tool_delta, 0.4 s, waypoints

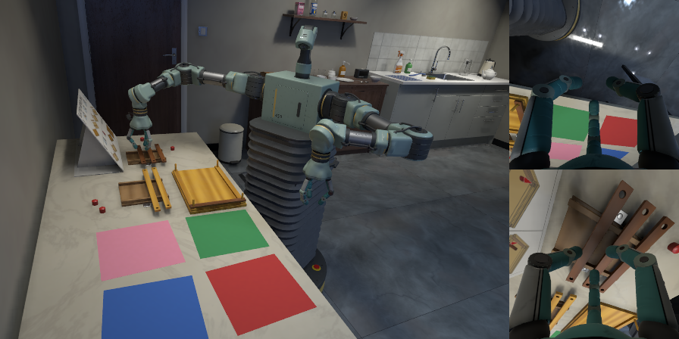R -467 626 1485, 1 100 0, 92 -1 39, 42, tips 0 -29 146, 25 14 147, -25 15 147. L 251 575 1019, 0 100 0, 93 0 -37, 42, tips 0 29 147, 25 -15 147, -25 -14 147. Base. Camera 693, 4 43 90, 100 -9 0

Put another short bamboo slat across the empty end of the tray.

R500497531501500499501t500501501i499500500m501499500 L500501500500500500501t500500500i500500500m500500500 B500500500
